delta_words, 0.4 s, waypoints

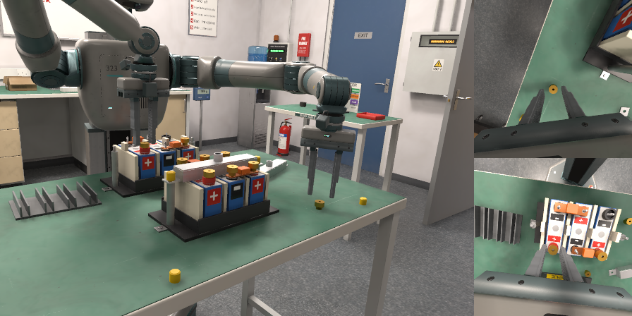R -242 233 1004, -1 100 1, 77 0 64, 34. L 238 327 923, 0 100 0, -95 0 30, 44. Base. Camera 378, 1 26 97, 100 -5 0

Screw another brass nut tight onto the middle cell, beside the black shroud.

R left 4 up 23 near 22 ccw 23 open 10 L left 1 down 21 B500500500
